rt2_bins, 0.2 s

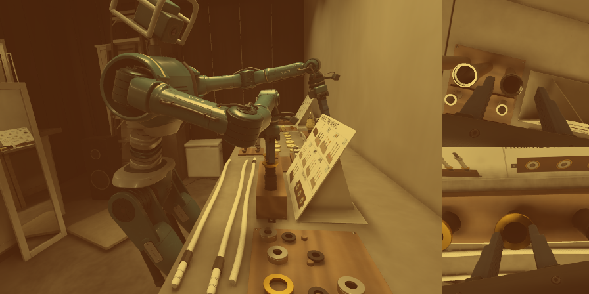R 406 18 133, 0 1 -100, 19 -98 -1, 36. L 650 307 251, 26 0 -96, 0 -100 0, 56. Base. Camera 394 -874 388, -18 96 -23, 98 16 -7

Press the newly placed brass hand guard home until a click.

0 128 128 126 128 128 128 171 128 128 128 128 128 128 125 128 128 128
